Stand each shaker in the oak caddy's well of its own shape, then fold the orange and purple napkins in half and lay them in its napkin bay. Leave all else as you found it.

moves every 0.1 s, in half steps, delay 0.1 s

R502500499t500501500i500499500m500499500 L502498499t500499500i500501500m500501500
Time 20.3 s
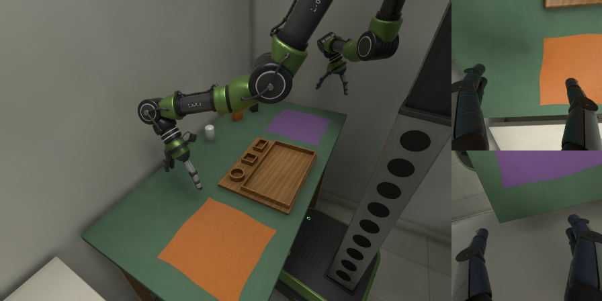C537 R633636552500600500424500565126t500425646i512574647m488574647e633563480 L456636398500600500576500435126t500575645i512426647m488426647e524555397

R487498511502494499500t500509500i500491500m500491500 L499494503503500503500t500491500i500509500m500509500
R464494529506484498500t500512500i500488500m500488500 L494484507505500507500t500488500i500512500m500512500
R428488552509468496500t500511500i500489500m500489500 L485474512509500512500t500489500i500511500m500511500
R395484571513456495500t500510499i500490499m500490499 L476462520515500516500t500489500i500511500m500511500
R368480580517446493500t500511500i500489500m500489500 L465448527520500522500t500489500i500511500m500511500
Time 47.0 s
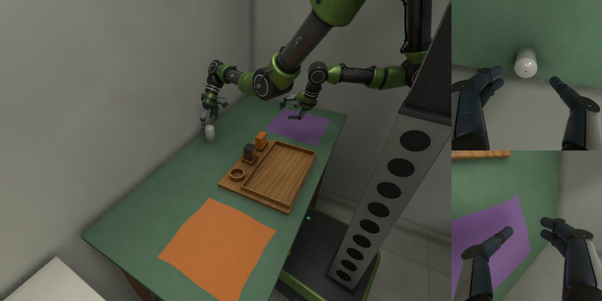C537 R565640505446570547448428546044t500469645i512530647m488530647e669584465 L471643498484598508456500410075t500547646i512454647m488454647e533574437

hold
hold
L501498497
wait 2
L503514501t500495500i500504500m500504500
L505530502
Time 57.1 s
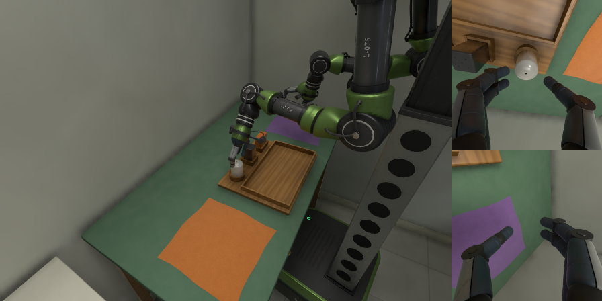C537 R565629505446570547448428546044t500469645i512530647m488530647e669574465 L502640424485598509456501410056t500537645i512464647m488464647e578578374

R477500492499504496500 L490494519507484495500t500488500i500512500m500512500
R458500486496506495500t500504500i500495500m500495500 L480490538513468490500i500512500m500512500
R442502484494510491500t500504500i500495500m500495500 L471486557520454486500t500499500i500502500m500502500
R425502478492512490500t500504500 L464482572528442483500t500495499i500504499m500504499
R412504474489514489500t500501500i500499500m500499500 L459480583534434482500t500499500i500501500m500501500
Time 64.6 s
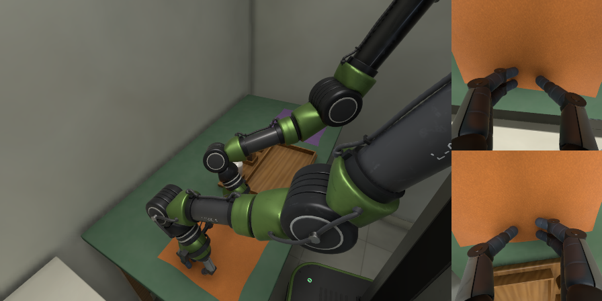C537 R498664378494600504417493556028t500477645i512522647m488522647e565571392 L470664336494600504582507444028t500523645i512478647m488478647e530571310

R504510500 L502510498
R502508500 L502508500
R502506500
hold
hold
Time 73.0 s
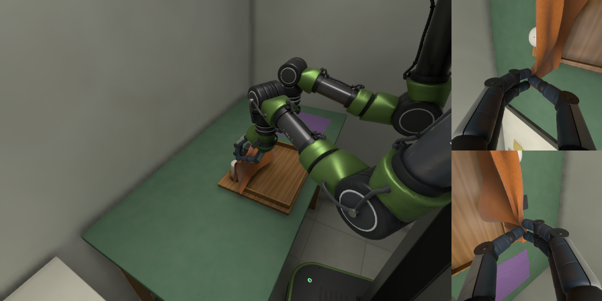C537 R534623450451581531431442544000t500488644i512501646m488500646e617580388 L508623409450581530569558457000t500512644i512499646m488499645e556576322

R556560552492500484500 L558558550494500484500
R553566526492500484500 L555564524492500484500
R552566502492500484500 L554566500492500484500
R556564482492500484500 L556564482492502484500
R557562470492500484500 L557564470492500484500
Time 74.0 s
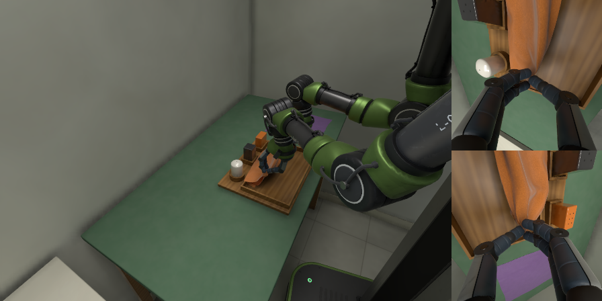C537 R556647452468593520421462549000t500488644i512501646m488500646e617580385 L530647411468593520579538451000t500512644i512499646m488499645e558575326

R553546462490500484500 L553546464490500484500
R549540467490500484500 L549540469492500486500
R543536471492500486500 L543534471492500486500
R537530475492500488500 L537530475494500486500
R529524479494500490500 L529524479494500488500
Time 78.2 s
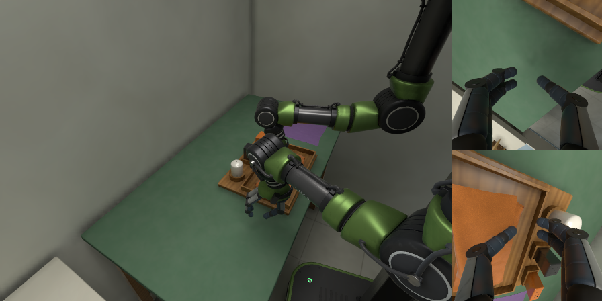C537 R524649417466594505407466516032t500475645i512524647m488524647e609581395 L516648367467594506593534485032t500525645i512476646m488477647e566581295

hold
hold
hold
hold
B500498499
B500492495
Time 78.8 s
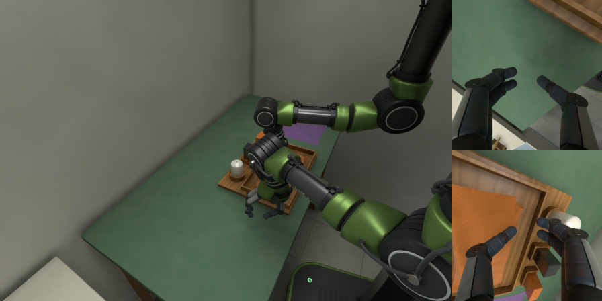C537 R523648417467594505407466515032t500475645i512524647m488524647e609581396 L516649367466594505593534485032t500525645i512476646m488477647e566581296

B501483489
B501473483
B501464478
B501456473
B501449469
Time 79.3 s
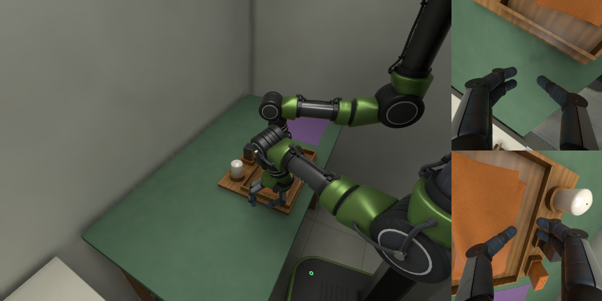C537 R532648433467594507408466520032t500475645i512524647m488524647e618581409 L522649383467594507592534480032t500525645i512476646m488477647e568581313

B501443465
B501439462
B501436460
B501433458
B501431457
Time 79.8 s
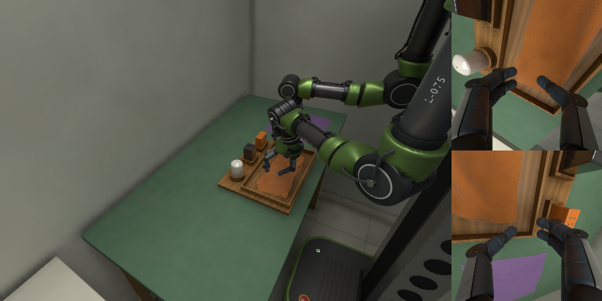C537 R557648471468594512411466532032t500475645i512524647m488524647e640581437 L540649423468594511588534468032t500525645i512476646m488477647e577581347

B501431458
B500433459
B500437460
B501441463
B501446466
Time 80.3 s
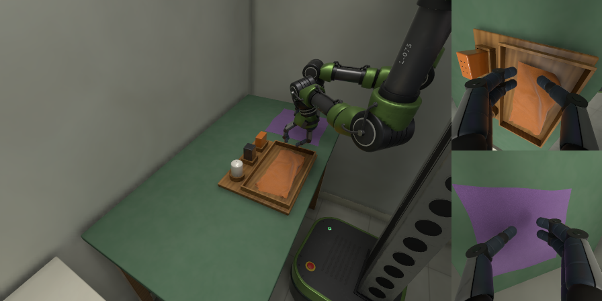C537 R588649506470594515417466544032t500475645i512524647m488524647e662581458 L565649461470594515583534456032t500525645i512476646m488477647e589581377

B501452470
B501460475
B501469481
B501477486
B501486491
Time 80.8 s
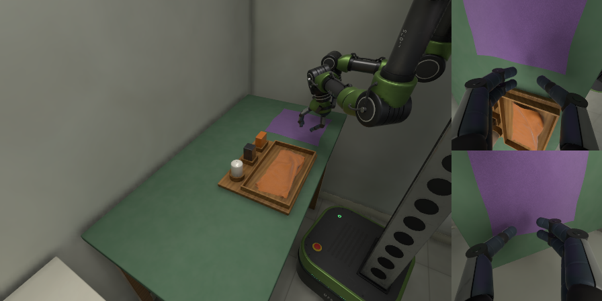C537 R615649530472594518422466552032t500475645i512524647m488524647e684581475 L587649488471594518578534448032t500525645i512476646m488477647e603581402

hold
hold
hold
hold
hold
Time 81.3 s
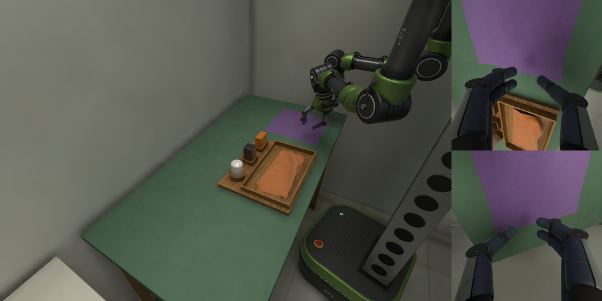C537 R617648531472594519422466553032t500475645i512524647m488524647e685581476 L589649489472594519578534447032t500525645i512476646m488477647e604581404

hold
R486514512495500494500i500499500m500499500 L486514512495500494500t500499500m500501500
R467528524491498487500t500504499i500497499m500496499 L469530523491498487500t500496499i500503499m500504499
R453540531489498483500t500502500i500498500m500498500 L455540530488498481500t500498500i500502500m500501500
R450542534488498481500t500504499i500497499m500497499 L450542534488498481500t500496499i500503499m500503499
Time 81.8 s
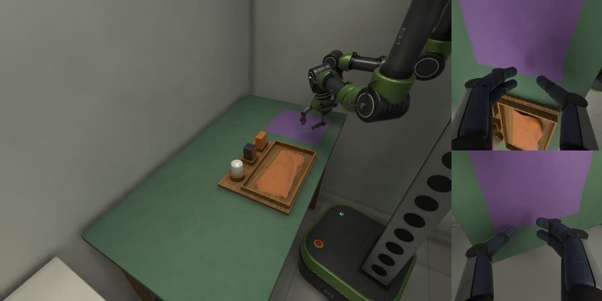C537 R616650533474595517422469554031t500476645i512523646m488523647e682581478 L588650491474595517578531446030t500524645i512476646m488477647e603581407

R452542533488498481500t500499500i500501500m500501500 L452540533488498481500t500500501i500501501m500499501
R456538532488498481500t500499500i500500501m500501500 L456538532489498483500m500499500
R459536530489500483500t500499501 L460536527489498483500
R463534528490500485500 L464534525489500483500
R464532525490500485500 L465532524490500485500
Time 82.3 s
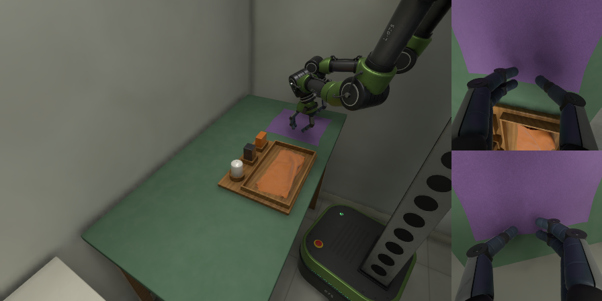C537 R606659540487599509418484555028t500477645i512522647m488522646e662577494 L578659498487599508582516445028t500523646i512478647m488478646e596578425

R467528524491498487500 L468528521491500487500
R477518516 L479518515
hold
hold
hold
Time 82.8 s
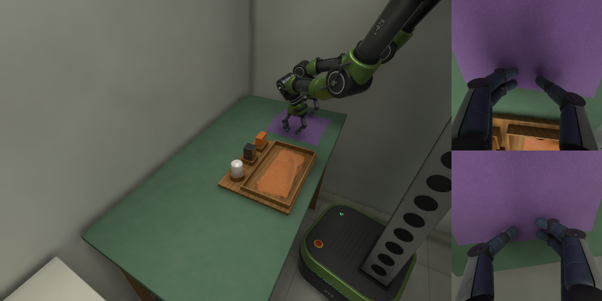C537 R601664544494600504417493555028t500477646i512522647m488522646e652572502 L574664501494600504583507445028t500523646i512478647m488478646e592574434

hold
hold
R497504495499502498500 L495506496
R495510491 L493510495
R495512491 L495514494502498499500
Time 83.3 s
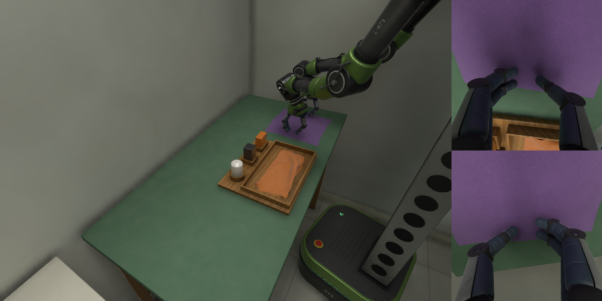C537 R601664543494600504417493555028t500477646i512522647m488522646e652572502 L574664501494600504583507445028t500523646i512478647m488478646e591574434

R497510495 L497512495
R498506496 L500508496
R501504497 L501506497500500500500
R501504497
Lt500501500
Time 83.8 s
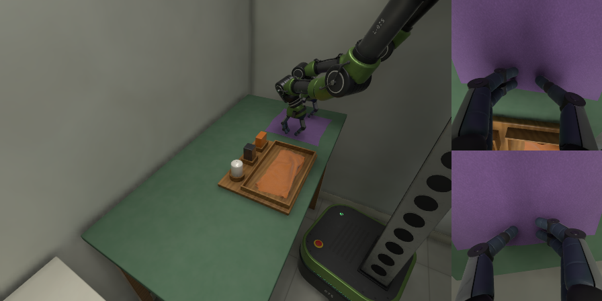C537 R601666543495600504417494555028t500477645i512522647m488522646e650571503 L573666501494600504584507445027t500522646i512478647m488478646e591574435

L499504498
hold
Rt500499500
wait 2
R500502500t500499501 L497502499t500502501
R496500502 L494502501
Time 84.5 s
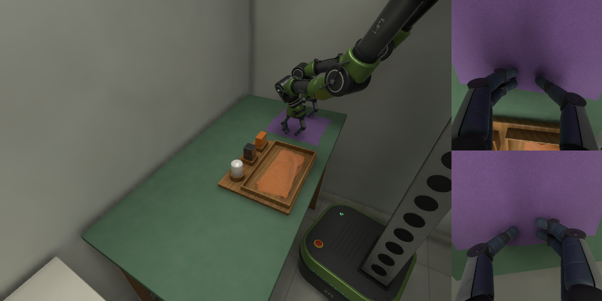C537 R600666543495600504417494555028t500477645i512522647m488522646e650571503 L573666501495600504583507445028t500523645i512478647m488478646e591574435

R489500505 L488500506
R483500511 L480502510
R476502514 L476502514
R472502519t500502500 L472502516t500497499
R472502519t500503500 L471504517t500495499
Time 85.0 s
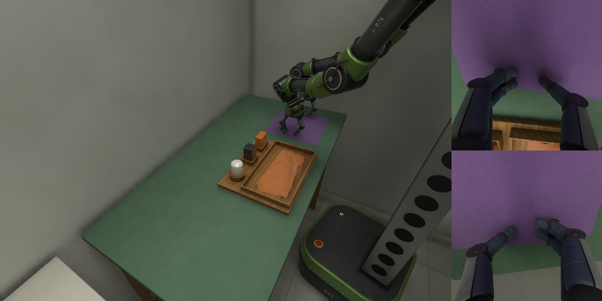C537 R598666544495600503417494555032t500473646i512522647m488522646e647569505 L571666502495600504584506445033t500528646i512478647m488478646e589572437

R472502519t500504499 L472504516t500494499
Rt500506499 L478502514t500494499
R486502507 Lt500493499
Rt500505499 Lt500493499
Lt500494499
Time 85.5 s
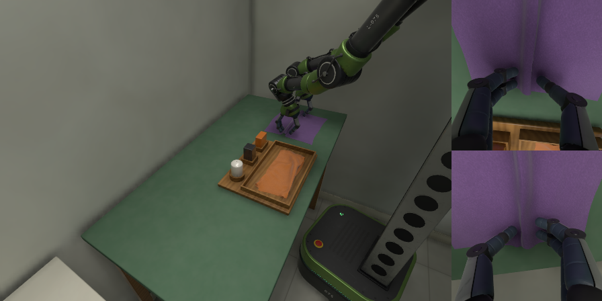C537 R594666547495600503417494555029t500476646i512522647m488522646e641563510 L566666505495600504584506445028t500523645i512478647m488478646e586569442

hold
hold
L501500497t500499500
R502500499t500502500
Rt500505500i500494499m500496500 Lt500495500i500506499m500504500
Lt500496501i500506500
